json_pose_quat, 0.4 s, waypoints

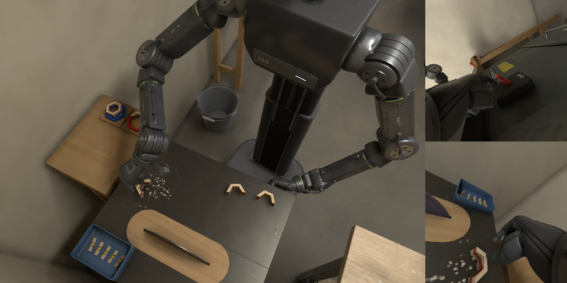R 570 -236 986, 5 -2 -100, 91 -42 6, 10, tips 12 24 104, 12 55 106, 6 37 62, -8 34 55, -18 33 50. L 307 126 814, 96 -14 -26, 14 99 0, 0, tips 28 -65 79, 24 -92 102, 4 -33 53, -8 -31 49, -18 -31 46. Base. Camera 691 181 1878, -39 -30 -87, -58 81 -2
{"right": {"position": [0.570, -0.236, 0.986], "rotation": [0.023, 0.842, 0.539, 0.017], "gripper": 0.010, "thumb": [0.012, 0.024, 0.104], "index": [0.012, 0.055, 0.106], "middle": [0.006, 0.037, 0.062], "ring": [-0.008, 0.034, 0.055], "little": [-0.018, 0.033, 0.050]}, "left": {"position": [0.307, 0.126, 0.814], "rotation": [0.608, 0.057, 0.791, -0.043], "gripper": 0.000, "thumb": [0.028, -0.065, 0.079], "index": [0.024, -0.092, 0.102], "middle": [0.004, -0.033, 0.053], "ring": [-0.008, -0.031, 0.049], "little": [-0.018, -0.031, 0.046]}, "base": [0.000, 0.000, 0.000]}

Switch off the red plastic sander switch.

{"right": {"position": [0.571, -0.237, 0.986], "thumb": [0.012, 0.023, 0.105]}, "left": {"position": [0.309, 0.127, 0.783], "rotation": [0.607, 0.056, 0.792, -0.043], "thumb": [0.028, -0.066, 0.079], "index": [0.024, -0.093, 0.101], "ring": [-0.008, -0.032, 0.049]}}
